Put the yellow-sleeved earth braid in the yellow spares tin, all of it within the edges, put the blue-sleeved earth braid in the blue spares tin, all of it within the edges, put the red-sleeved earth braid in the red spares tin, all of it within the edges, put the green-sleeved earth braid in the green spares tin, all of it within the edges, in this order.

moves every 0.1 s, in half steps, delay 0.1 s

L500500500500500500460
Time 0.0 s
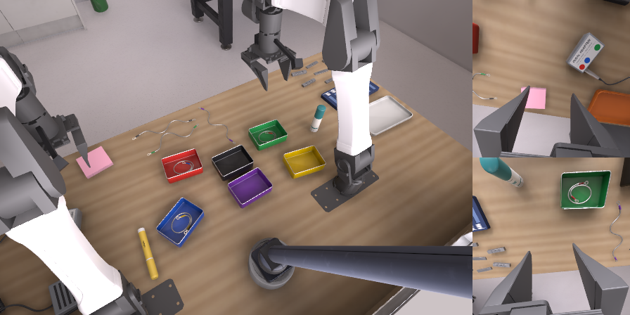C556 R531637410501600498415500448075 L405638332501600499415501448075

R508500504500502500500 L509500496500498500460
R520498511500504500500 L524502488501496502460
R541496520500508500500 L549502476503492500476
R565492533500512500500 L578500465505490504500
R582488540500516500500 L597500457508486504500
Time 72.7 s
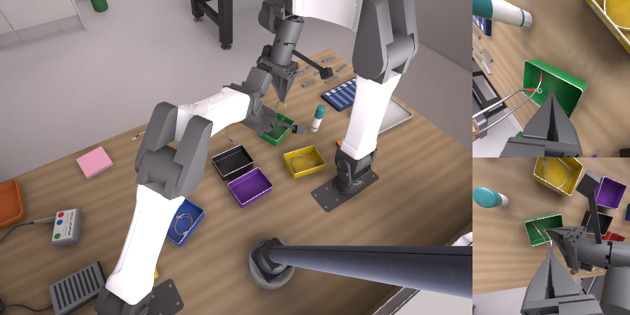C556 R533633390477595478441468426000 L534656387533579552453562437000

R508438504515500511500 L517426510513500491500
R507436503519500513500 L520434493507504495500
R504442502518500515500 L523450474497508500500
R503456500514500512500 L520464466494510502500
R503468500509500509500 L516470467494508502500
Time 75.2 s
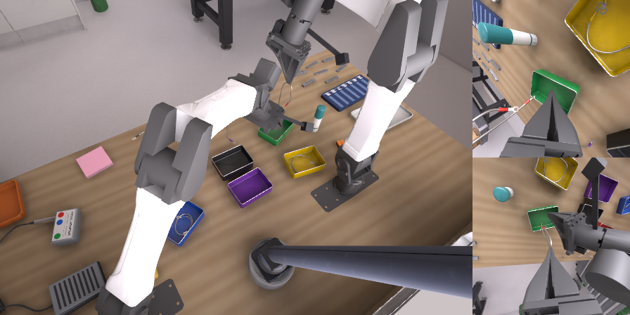C556 R535619391468594491444473422000 L538648381535581548450559437000

L495510493497502502500
L494530487492504506500
L487548482489504508500
L480552478489510508500
L471546472490520507500
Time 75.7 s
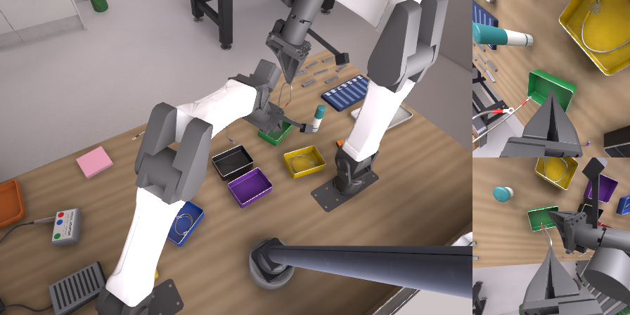C556 R535619391468594491444473422000 L537651380534582545448557436000

L463536472495530506500
L461520476497536507500
L458512478500538507500
L453512479499538508500
L453512482499536508500
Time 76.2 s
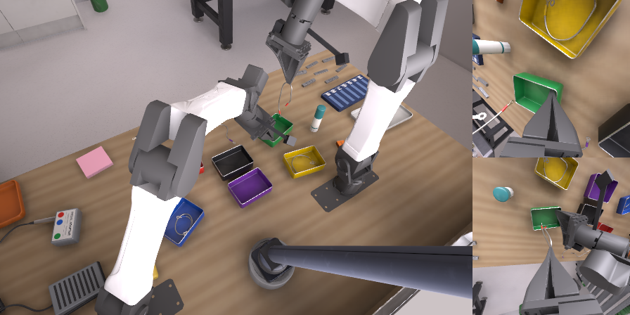C556 R535619391468594491444473422000 L531656376542584535432555451000

L458512485499530508500
L474512491
L488512496
L492512499495502503500
hold
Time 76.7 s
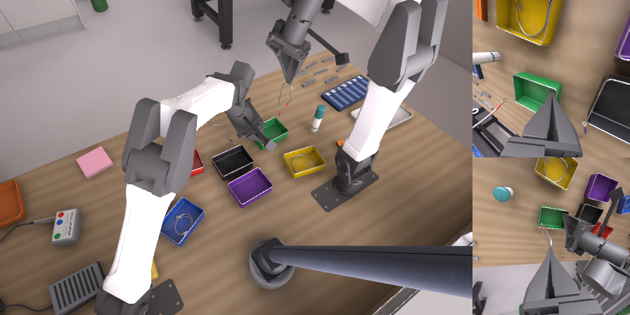C556 R535619391468594491444473422000 L524656373546585528422553466000

hold
L497496500
L497476502
L496444505
L490426502497500502540
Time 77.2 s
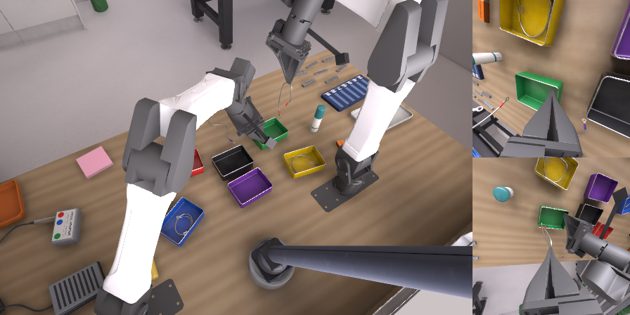C556 R535619391468594491444473422000 L524651373545585526422552466000

L456432489495500506540
L417454472491498511540
R494492495504500502500 L391468459489496512540
R486492490 L384464457492496513529
R473492482 L381466456496496512500
